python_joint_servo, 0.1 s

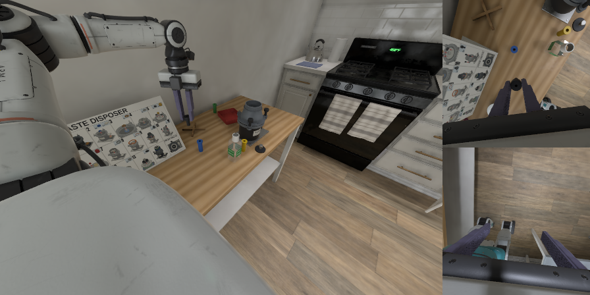R joints 139 52 -103 122 -51 97 -111, 312 -202 355, 0 0 -100, 0 -100 0, 128. L joints -13 113 12 91 112 -87 39, 398 517 266, 0 0 -100, 56 -83 0, 27. Torso joints 369. Base. Head 45 42. Camera 129 59 564, 53 52 -67, 71 -71 0
right.servo_j([2.422, 0.905, -1.800, 2.123, -0.898, 1.689, -1.944])
right.gripper.move(0.128)
left.servo_j([-0.228, 1.968, 0.207, 1.582, 1.957, -1.526, 0.687])
left.gripper.move(0.027)
torso.move(0.369)
base.move(0.000, 0.000, 0.000)
head.move(0.783, 0.732)

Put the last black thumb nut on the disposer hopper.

left.servo_j([-0.243, 1.999, 0.208, 1.476, 1.988, -1.552, 0.762])
left.gripper.move(0.000)
